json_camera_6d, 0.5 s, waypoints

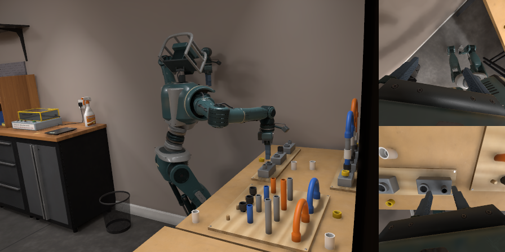R 378 140 1517, 7 98 20, -29 21 -93, 48. L 129 -284 2128, 8 98 20, 7 19 -98, 110. Base. Camera 585, -8 -98 -21
{"right": {"position": [0.378, 0.140, 1.517], "rotation": [0.953, -0.008, -0.302, -0.294, 0.209, -0.933], "gripper": 0.048}, "left": {"position": [0.129, -0.284, 2.128], "rotation": [0.994, -0.091, 0.055, 0.072, 0.194, -0.978], "gripper": 0.110}, "base": [0.000, 0.000, 0.000]}

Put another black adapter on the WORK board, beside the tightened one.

{"right": {"position": [0.299, 0.179, 1.377], "rotation": [0.954, -0.120, 0.275, 0.293, 0.170, -0.941], "gripper": 0.048}, "left": {"position": [0.129, -0.284, 2.128], "rotation": [0.994, -0.091, 0.055, 0.072, 0.195, -0.978], "gripper": 0.110}, "base": [0.000, 0.000, 0.000]}
